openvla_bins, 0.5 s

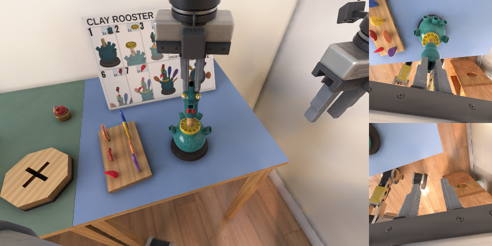R 251 -20 325, 0 64 77, 98 -16 13, 37. L 14 -77 352, 0 64 77, 100 3 -3, 11. Base. Head 13 50. Camera 468, 0 -64 -77

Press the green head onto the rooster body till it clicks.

128 128 128 128 128 128 87 128 130 133 128 128 128 0 128 128 128 128 128
